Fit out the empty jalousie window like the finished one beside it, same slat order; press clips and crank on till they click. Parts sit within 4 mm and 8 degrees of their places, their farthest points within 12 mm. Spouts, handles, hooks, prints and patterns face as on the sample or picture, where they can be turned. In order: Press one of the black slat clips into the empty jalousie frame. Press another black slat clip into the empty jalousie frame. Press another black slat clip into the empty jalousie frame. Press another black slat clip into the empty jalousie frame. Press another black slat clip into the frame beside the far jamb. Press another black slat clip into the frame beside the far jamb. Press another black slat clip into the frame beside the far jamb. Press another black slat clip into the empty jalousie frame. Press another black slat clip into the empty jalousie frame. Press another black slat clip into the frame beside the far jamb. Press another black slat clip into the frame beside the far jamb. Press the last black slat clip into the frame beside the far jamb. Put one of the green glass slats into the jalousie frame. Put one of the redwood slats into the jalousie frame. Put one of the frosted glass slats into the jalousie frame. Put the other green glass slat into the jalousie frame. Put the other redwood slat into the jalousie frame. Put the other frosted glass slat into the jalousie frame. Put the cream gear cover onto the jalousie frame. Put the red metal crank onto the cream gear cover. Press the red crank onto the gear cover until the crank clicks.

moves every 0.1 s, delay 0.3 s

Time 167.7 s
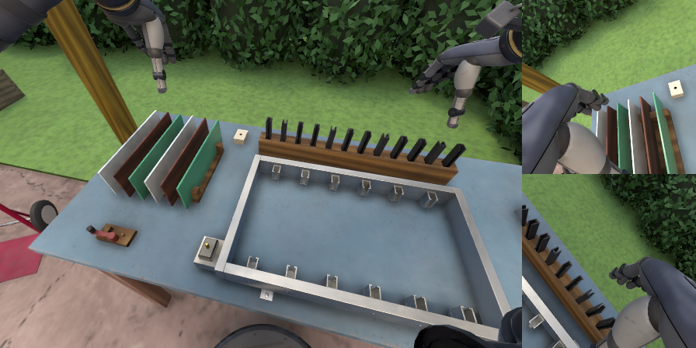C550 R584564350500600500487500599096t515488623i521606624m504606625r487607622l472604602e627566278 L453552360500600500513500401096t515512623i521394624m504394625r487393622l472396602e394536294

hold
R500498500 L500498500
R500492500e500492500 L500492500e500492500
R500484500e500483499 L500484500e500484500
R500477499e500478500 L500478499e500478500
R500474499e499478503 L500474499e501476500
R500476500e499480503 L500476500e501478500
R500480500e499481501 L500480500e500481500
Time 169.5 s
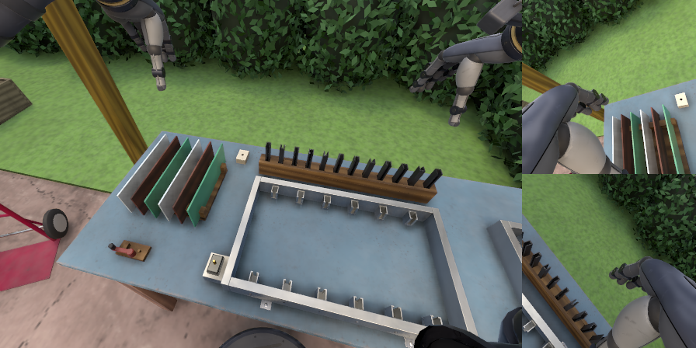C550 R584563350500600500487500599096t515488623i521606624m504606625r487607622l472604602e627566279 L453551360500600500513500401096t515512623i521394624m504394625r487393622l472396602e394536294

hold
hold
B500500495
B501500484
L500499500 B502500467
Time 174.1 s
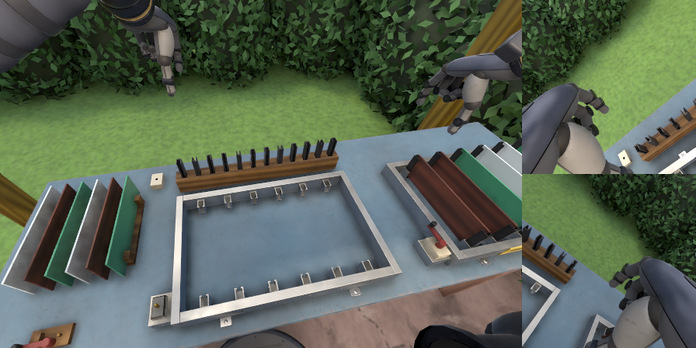C550 R587568348499600505475495597050t515502624i516591625m507544574r490540567l479539560e631565267 L456556362498600500507500400051t515499624i516409625m506456574r490460566l478461560e396539296

R516515489506484503500t500509500i500488500e488538489 L523525511501514504500t500491500i500512500
R516514489506483503500t500508500i500496500e487534492 L524524510501514504500t500491500i500506500
R515514490506482504500t500508500i499496500e488528493 L523524510502515504500t500491500i500504500
R514514491506483505500t500502499i500496499r500500499 L520524511502515504500t500498499i500504499
R513514491505483505500t501514496i502481495m500500498r500500498l500500498 L520523510502514503500t501486496i502518495m500500498r500500498l501500498
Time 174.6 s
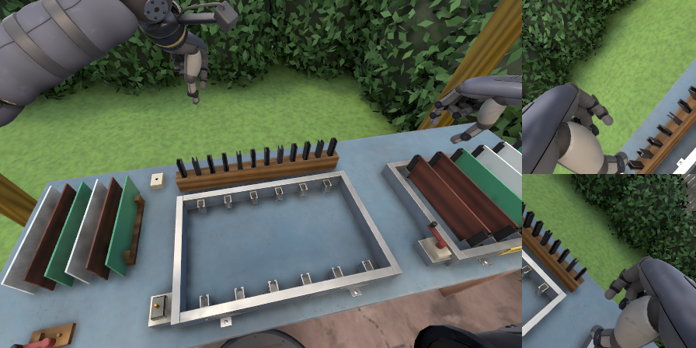C550 R594575343492599514452483586022t515520624i516570625m507544574r490540567l479539560e627585262 L466567367492600502486501401022t515480624i516430625m506456574r490460566l478461560e401544300

R514514491505482505500t500502500i500498500m499500500r500500499l500500499 L520522510502514503500t500499500i500501500m500501500r500500501l501500500
R515514490505482505500t501516496i502488496m500500498r500501498l500501498 L521522509502515503500t501485497i501511497m500500499r500500499l500500499
R515515490505483505500t499495502i498508503m500500501r500500501l500500501e499503496 L521522509503515503500t499505502i498492503m500500501r500500501l500500501
R514516491504483506500t500496502i499506502r500500501e506494491 L519522509503514503500t500495499i500505499m500499500l500500499
R515515491503483506500e511486490 L519522509503514503500t499507502i499492502m500500501l500500501
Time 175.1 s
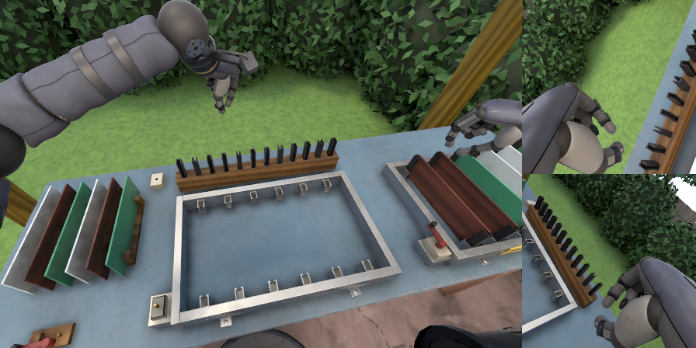C550 R601582338476595520429469563002t516533622i516557623m506544573r490540565l479539559e621597259 L478580373486599508459501409003t516468622i517443623m506456573r490460565l479461559e408550304

R515517491503483506500t500497501e512483492 L520522509503515503500
R513519492502483506500e511482495 L520521509504515503500
R509517495502487505500e509485499 L519522509504515502500
R505513498501491504500e505490501 L519522510504514502500
R502508499e502495502 L519523510504514502500
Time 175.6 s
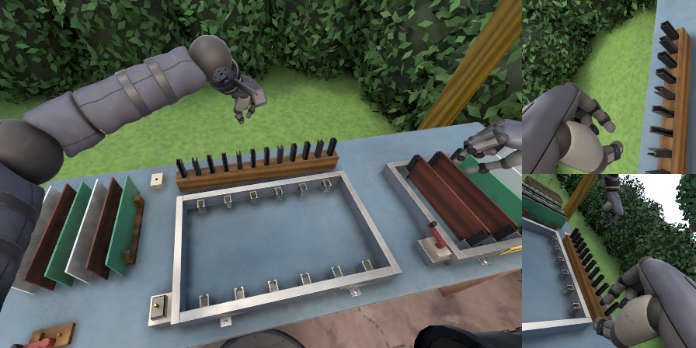C550 R609591333459590517417456534010t515529625i515564625m506544574r490540566l479539560e624594255 L489592378483597517435502424007t515469624i516438625m506456574r490460566l479461560e416556307

R500502499500499500500e500499500 L520523510504515502500
L520524509504515501500
R500500500 L521523510504515501500
L521525511504514501500
L521526511504514501500
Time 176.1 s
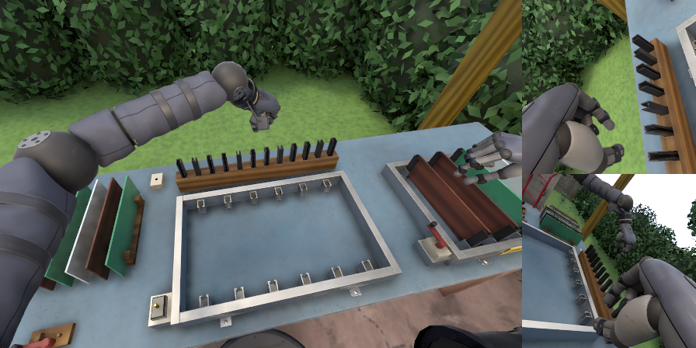C550 R611597331451586512416450521010t515529625i515564626m506544574r490540566l479539560e626589255 L500605384485595528416503446010t515471624i515436625m506456574r490460566l479461560e425563309

L519529509504514501500e526513499
L516530507504513501500e524510498
L510526505504510500500e518509498
L505521503503507500500
L501518501502504500500
